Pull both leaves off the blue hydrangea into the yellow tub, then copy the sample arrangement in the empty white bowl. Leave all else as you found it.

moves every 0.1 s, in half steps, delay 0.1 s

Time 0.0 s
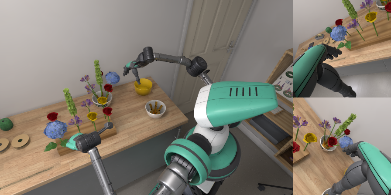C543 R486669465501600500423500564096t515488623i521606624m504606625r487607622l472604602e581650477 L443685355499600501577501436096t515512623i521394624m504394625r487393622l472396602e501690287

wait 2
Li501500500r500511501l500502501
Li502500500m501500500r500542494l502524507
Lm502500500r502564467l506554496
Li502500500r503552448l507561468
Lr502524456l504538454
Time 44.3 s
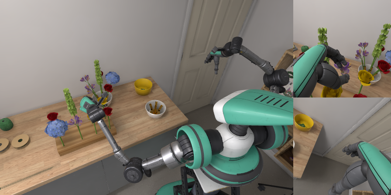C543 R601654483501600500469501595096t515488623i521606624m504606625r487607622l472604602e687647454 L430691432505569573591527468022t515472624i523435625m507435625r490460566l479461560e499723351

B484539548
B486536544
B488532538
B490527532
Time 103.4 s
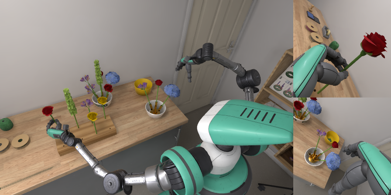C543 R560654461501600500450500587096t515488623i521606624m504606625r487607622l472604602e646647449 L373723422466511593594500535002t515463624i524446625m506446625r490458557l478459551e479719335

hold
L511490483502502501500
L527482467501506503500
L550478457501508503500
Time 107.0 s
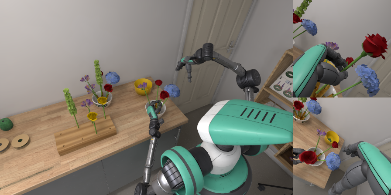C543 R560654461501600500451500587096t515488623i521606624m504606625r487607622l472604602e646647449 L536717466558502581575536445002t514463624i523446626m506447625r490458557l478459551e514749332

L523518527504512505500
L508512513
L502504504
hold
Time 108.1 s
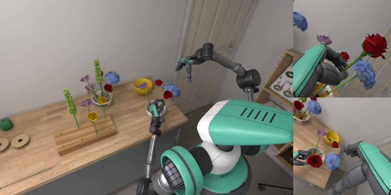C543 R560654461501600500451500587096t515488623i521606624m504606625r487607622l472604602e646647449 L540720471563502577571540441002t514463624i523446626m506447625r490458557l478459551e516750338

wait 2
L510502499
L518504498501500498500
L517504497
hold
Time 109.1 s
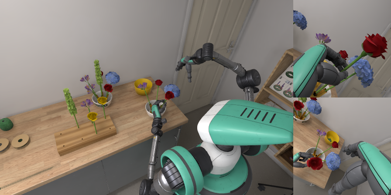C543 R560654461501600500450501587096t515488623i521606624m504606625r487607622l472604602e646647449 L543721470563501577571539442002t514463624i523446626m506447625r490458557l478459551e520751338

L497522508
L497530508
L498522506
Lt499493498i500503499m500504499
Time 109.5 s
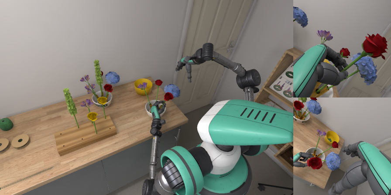C543 R560654461501600500451500587096t515488623i521606624m504606625r487607622l472604602e646647449 L542725472564500577571539441002t514463624i523446626m506447625r490458557l478459551e523752339

hold
hold
L498514503
L494530508
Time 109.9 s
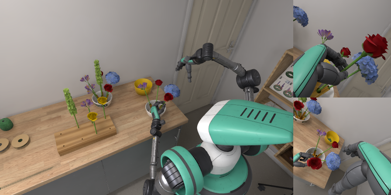C543 R560654461501600500450500587096t515488623i521606624m504606625r487607622l472604602e646647449 L542726472564500577571539441002t514463624i524446626m507446626r490458557l478459551e524752339

L494540513
L493542514
L494540513
L493534510t500495498i500502499m499503498
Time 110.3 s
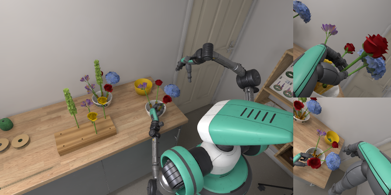C543 R560654461501600500451500587096t515488623i521606624m504606625r487607622l472604602e646647449 L540734475564499577571540441002t514463624i524446626m507446626r490458557l478459551e529753340

L497518505t500498500i500501500m500501500
Lt500501500i500499500m500499500
L500500500t500501500i500498500m500498500
Lt500502500i500498500m500498500
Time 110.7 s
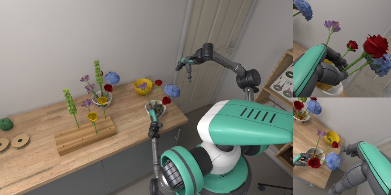C543 R560654461501600500450500587096t515488623i521606624m504606625r487607622l472604602e646647449 L540737476564499577571540441004t514464625i524445626m507446626r490458557l478459551e532753342

L500500500t500502500i500497500m500497500
Lt500505500i500494500m500494500r500501501l500501501
Lr500501504l501501504
Lt501501500l501501503
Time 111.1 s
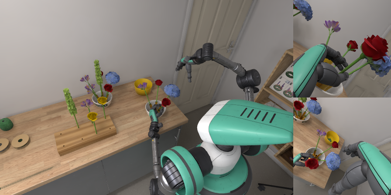C543 R560654461501600500450501587096t515488623i521606624m504606625r487607622l472604602e646647449 L540738476564499577571540441012t514468624i524441626m506441626r490458557l478459552e532753342

Ll501502503
L498500496t501501500i500498500m500498500r501502504l501502503
L486500481t500503500i500496500m500496500
L468498465r500501503
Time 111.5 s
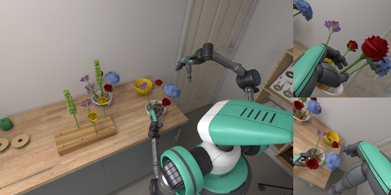C543 R560654461501600500451501587096t515488623i521606624m504606625r487607622l472604602e646647449 L540738475564499577571540441016t515469624i524438626m506438626r490460562l479462556e532753342

L453498452498496499500r500500502l500500502
L441498444498490496500t500501500
L426498438494486494500r500500502
L412498437494486494500l500499501
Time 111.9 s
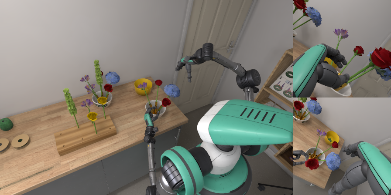C543 R560654461501600500450501587096t515488623i521606624m504606625r487607622l472604602e646647449 L529738465560500580574537444022t515471624i524435626m506435626r490460565l479462559e528753332

L404498438494486494500
L402500437496484492500r500499500
L401498439496484492500
L401500439496484492500
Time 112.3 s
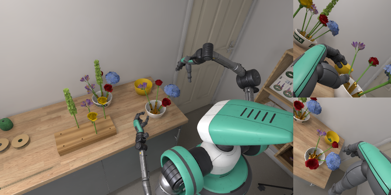C543 R560654461501600500450501587096t515488623i521606624m504606625r487607622l472604602e646647449 L509737452551501586582531451022t515471624i524434626m506435626r490460566l478461559e522751319

L401498439497484491500
L400500441497484491500
L399500442497484491500e488484463
L398500444496482492500
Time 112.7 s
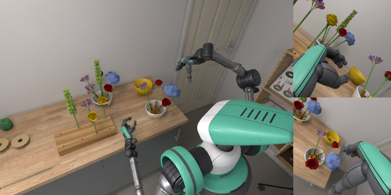C543 R560654461501600500450501587096t515488623i521606624m504606625r487607622l472604602e646647449 L488737440542501591588524460022t515472624i524434626m506435626r490460566l478461560e517747308

L398500447496482492500
L397500448496482492500
L395500452497482491500
L396500455497480491500
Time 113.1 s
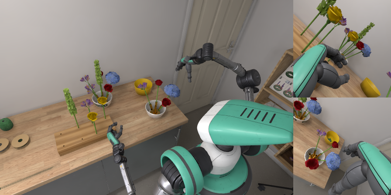C543 R560654461501600500450500587096t515488623i521606624m504606625r487607622l472604602e646647449 L466738429530502595594518470022t515472624i524434626m506435626r490460566l478461560e514743301

L395500459496478492500
L393500465496478492500
L391498473494478491500
L389498479494476491500
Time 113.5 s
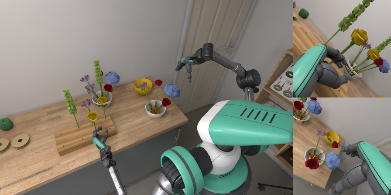C543 R560654461501600500450500587096t515488623i521606624m504606625r487607622l472604602e646647449 L444738421516503599598511484022t515472624i524434626m506435626r490460566l478461560e508739299

L389496486494476491500
L390498496494476491500
L392496510494474491500
L396498522493474493500e448476557
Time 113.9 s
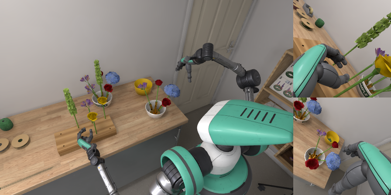C543 R560654461501600500451500587096t515488623i521606624m504606625r487607622l472604602e646647449 L419737418499507600600505500022t515472624i524434626m506435626r490460566l478461560e498734304

L413498533493478493500e450474560
L430498540492482494500e461480565
L455502542493486496500e476490561
L474502538495490497500
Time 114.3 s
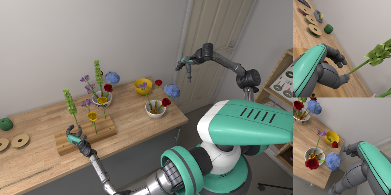C543 R560654461501600500450500587096t515488623i521606624m504606625r487607622l472604602e646647449 L401737424485512598599500515022t515472624i524434626m506435626r490460566l478461560e489730316

L491502525
hold
hold
hold
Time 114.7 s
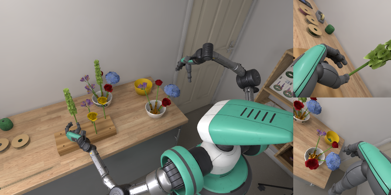C543 R560654461501600500450501587096t515488623i521606624m504606625r487607622l472604602e646647449 L398737429482513597598500518022t515472624i524434626m506435626r490460566l478461560e487729323

hold
hold
L501506520
L501510542
L501508549
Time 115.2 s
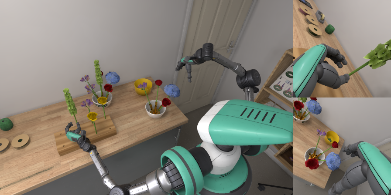C543 R560654461501600500451500587096t515488623i521606624m504606625r487607622l472604602e646647449 L398738430482514597598500518022t515472624i524434626m506435626r490460566l478461560e487729324

L498506539
L497504522
L500500507
hold
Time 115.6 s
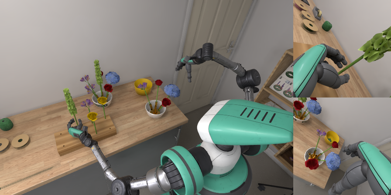C543 R560654461501600500451501587096t515488623i521606624m504606625r487607622l472604602e646647449 L398739438482513597598500518022t515472624i524434626m506435626r490460566l478461560e487730333

Lt500497500i500504500m500504500
Lt500495500i500506500m500506500
Lt500495500i500506500m500506500
Lt500495500i500506500m500506500
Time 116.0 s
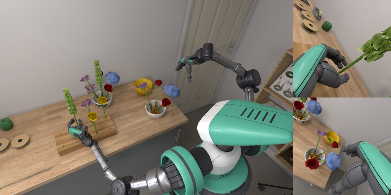C543 R560654460501600500450500587096t515488623i521606624m504606625r487607622l472604602e646647449 L398739438482513597598500518017t515469625i524438626m506438626r490460566l478461560e487730333

Lt500495500i500506500m500506500
Lt500495500i500506500m500507499
Lt500495500i499507499m500506499
Lt500497499i499502499m500503498
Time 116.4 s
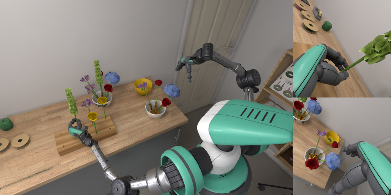C543 R560654461501600500450501587096t515488623i521606624m504606625r487607622l472604602e646647449 L398739438482514597598500518005t515464625i524445626m507444626r490460566l478461560e487730333

Lt501495498i499502499r500500498l500500498
Li499501499r500500497
Ll501500497
Lr500500497
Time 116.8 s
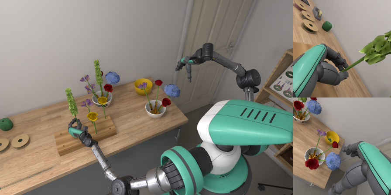C543 R560654461501600500451501587096t515488623i521606624m504606625r487607622l472604602e646647449 L398739438482514597598500518004t515464625i524446626m507445626r490460564l478461558e487730333

hold
L500496500t500494498i500503499m499504498r499499498l500499498
L500480500t501490497i499505499m499506498r499499498
L499458502i499505498r500500497l500500498
L499444502t501489497i499505498r500499497l500499498
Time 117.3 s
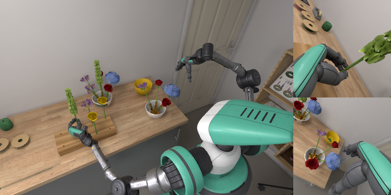C543 R560654461501600500451501587096t515488623i521606624m504606625r487607622l472604602e646647449 L398738438482514597598500518003t515463624i524446626m506445625r490459561l479460555e487730333

L499442502m500506497l500499498e473466479
L502450501r500499498l500499498e475468483
L502460501
L500476500t501489496r500499498l500499498
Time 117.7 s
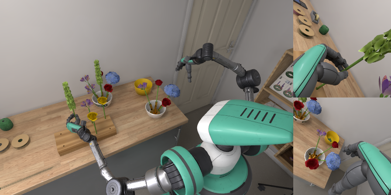C543 R560654461501600500451501587096t515488623i521606624m504606625r487607622l472604602e646647449 L398727438482514597598500518002t515463624i524446625m507446626r490458558l478459553e482724329

hold
L500498500
hold
L501496498
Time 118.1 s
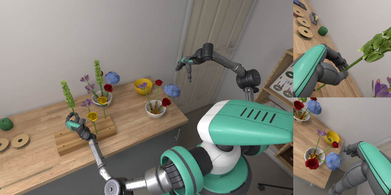C543 R560654461501600500450500587096t515488623i521606624m504606625r487607622l472604602e646647449 L398724438482514597598500518002t515462624i524446625m507446626r490457556l478458551e481722328

L506478492500502500500
L512456482500504500500
L526434479503508499500
L539422481504510498500e477442444
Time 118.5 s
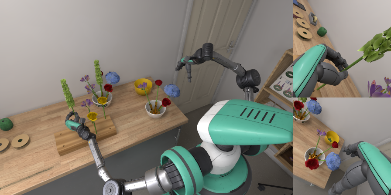C543 R560654461501600500450501587096t515488623i521606624m504606625r487607622l472604602e646647449 L399720436483514598599500517002t515462624i524446625m507446626r490457556l478458551e479719325

L554412491502512497500e477432444
L566412498501514498500
L575420509501516498500
L580430517502516497500
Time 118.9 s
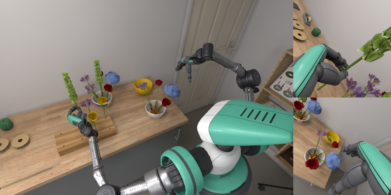C543 R560654460501600500451501587096t515488623i521606624m504606625r487607622l472604602e646647449 L410703434491512599600497510002t515462624i524446625m507446626r490457556l478458551e475708314

L584440522502514497500
L586450526501514498500e495480497
L592460532500514500500e496490507
L598470537500514500500e498506518
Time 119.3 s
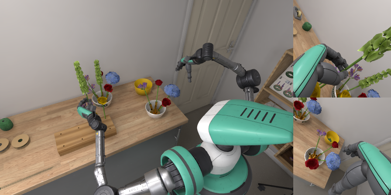C543 R560654461501600500451501587096t515488623i521606624m504606625r487607622l472604602e646647449 L427691438501511599600495500002t515462624i524446625m507446626r490457556l478458551e474701311

L604482543500516500500e500522529
L604490545500516500500e502530537
L602500549500514500500e503534545
L600508548500514500500
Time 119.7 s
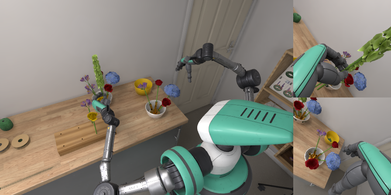C543 R560654461501600500451501587096t515488623i521606624m504606625r487607622l472604602e646647449 L448687447511512599599495489002t515462624i524446625m507446626r490457556l478458551e474705316

L599514549500514500500
L599520549499514502500
L599524549499514502500e518540555
L598528551501514503500e523538556
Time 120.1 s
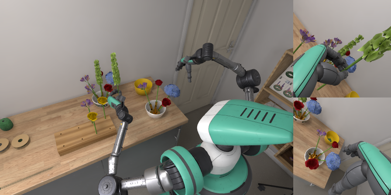C543 R560654461501600500451500587096t515488623i521606624m504606625r487607622l472604602e646647449 L469689458520512597598496480002t515462624i524446625m507446626r490457556l478458551e476714328

L597532550501512503500e527538557
L595536549499512502500e532538557
L595538549499512502500e534538557
L594538550500514500500e537536556
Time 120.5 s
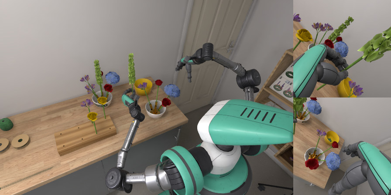C543 R560654461501600500450500587096t515488623i521606624m504606625r487607622l472604602e646647449 L490696468529513595596497471001t515462624i524446625m507446626r490457556l478458551e481722339

L594540550500514500500e539532553
L592540549501514503500e543528550
L590542548501512503500e546526547
L590542545500514500500e545524544
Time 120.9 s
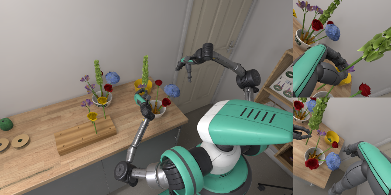C543 R560654461501600500450501587096t515488623i521606624m504606625r487607622l472604602e646647449 L510704479538513592592498462001t515462624i524446625m507446626r490457556l478458551e490729351

L580538542500512500500e541518539
L566534534500512500500e535514530
L547530524500510500500e526510519
L532528514500508500500e517508511
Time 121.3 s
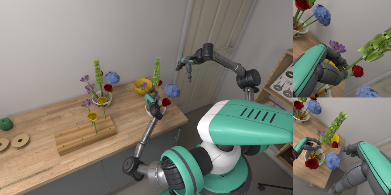C543 R560654461501600500451500587096t515488623i521606624m504606625r487607622l472604602e646647449 L527712488546513588589499454001t515462624i524446625m507446626r490457556l478458551e498733359

L516516506
hold
hold
L500498500
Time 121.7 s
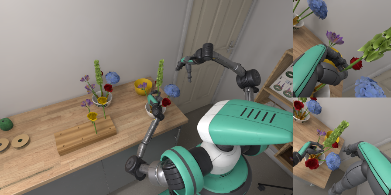C543 R560654461501600500451501587096t515488623i521606624m504606625r487607622l472604602e646647449 L531716490549513586587499451001t515462624i524446625m507446626r490457556l478458551e500734361

L499500502
L493508503
L489520505
L491530503
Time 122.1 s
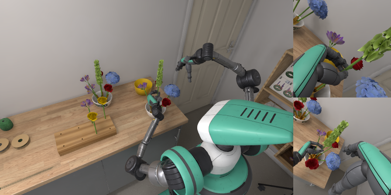C543 R560654461501600500451500587096t515488623i521606624m504606625r487607622l472604602e646647449 L530718490549513586587499451001t515462624i524446625m507446626r490457556l478458551e501734360

L497534501
L498524499
L500510500
hold
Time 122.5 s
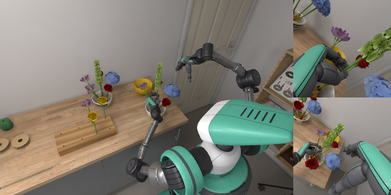C543 R560654461501600500450501587096t515488623i521606624m504606625r487607622l472604602e646647449 L530723491549513586587499450001t515462624i524446625m507446626r490457556l478458551e502736359

hold
L500514500
L500530500e507508493
L499542497e511512491
